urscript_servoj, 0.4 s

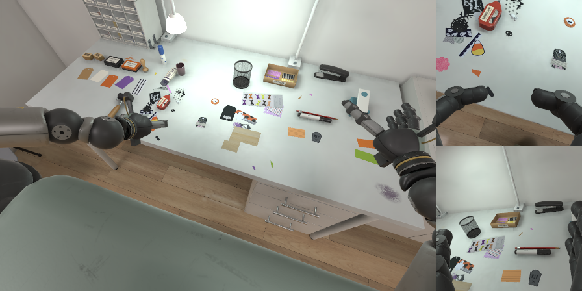R joints -7 9 22 135 -49 -30 140, 565 -233 289, 94 33 -11, 30 -93 -20, 126, tips 0 -75 145, 23 74 147, 0 74 147, -23 74 147. L joints 66 95 -103 138 -12 -48 -158, 450 378 123, 70 8 -71, 24 -96 13, 44, tips 0 32 129, 23 -103 129, 0 -29 130, -23 -103 129. Torso joints 699. Camera 117 24 671, 50 17 -85, 33 -94 0
servoj([-0.1135, 0.1623, 0.3860, 2.3493, -0.8562, -0.5157, 2.4518]) # right
rq_move(0) # right
set_thumb([0.000, -0.075, 0.145]) # right
set_index([0.023, 0.074, 0.147]) # right
set_middle([0.000, 0.074, 0.147]) # right
set_ring([-0.023, 0.074, 0.147]) # right
servoj([1.1557, 1.6499, -1.8059, 2.4141, -0.2042, -0.8369, -2.7554]) # left
rq_move(167) # left
set_thumb([0.000, 0.032, 0.129]) # left
set_index([0.023, -0.103, 0.129]) # left
set_middle([0.000, -0.029, 0.130]) # left
set_ring([-0.023, -0.103, 0.129]) # left
set_torso([0.699])

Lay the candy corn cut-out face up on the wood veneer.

servoj([1.1758, 1.5826, -1.7644, 2.4212, -0.3118, -0.9029, -2.7266]) # left
set_middle([0.000, -0.030, 0.130]) # left
